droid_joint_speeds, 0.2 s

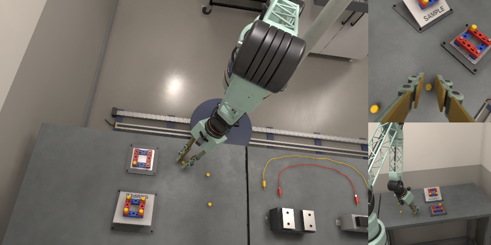R joints -67 57 142 18 -48 11, 336 533 44, 39 33 -86, 65 -76 0, 29. Torso joints 347. Base. Camera 443 903 1226, -7 -43 -90, -99 -8 12

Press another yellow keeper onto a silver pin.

[0.00, 0.09, -0.03, -0.01, -0.05, 0.02, 0.84, 0.000, 0.000, 0.000, 0.00]
